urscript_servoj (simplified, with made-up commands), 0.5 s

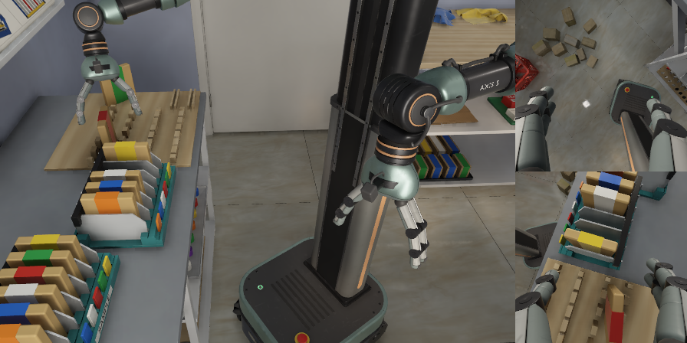R joints 0 38 79 65 -77 1, 434 -388 188, 14 43 -89, 97 -23 4, 124, tips 0 -70 146, 12 71 146, -12 70 146. L joints -49 17 136 0 -80 116, 204 307 222, 16 16 -98, 21 -97 -12, 126, tips 0 75 145, 12 -74 147, -12 -74 147. Torso joints 935. Base. Camera 621 559 741, -43 -63 -65, -82 57 0
right: servoj([-0.0080, 0.6577, 1.3809, 1.1410, -1.3432, 0.0102])
right: rq_move(5)
right: set_thumb([0.000, -0.070, 0.146])
right: set_index([0.012, 0.071, 0.146])
right: set_middle([-0.012, 0.070, 0.146])
left: servoj([-0.8512, 0.3051, 2.3792, 0.0086, -1.3876, 2.0185])
left: rq_move(0)
left: set_thumb([0.000, 0.075, 0.145])
left: set_index([0.012, -0.074, 0.147])
left: set_middle([-0.012, -0.074, 0.147])
set_torso([0.935])
set_base([0.000, 0.000, 0.0000])

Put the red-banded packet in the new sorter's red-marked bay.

right: servoj([-0.3702, 0.8142, 1.5674, 1.2218, -0.6442, 0.8607])
right: rq_move(0)
right: set_thumb([0.000, -0.073, 0.145])
right: set_middle([-0.012, 0.071, 0.146])
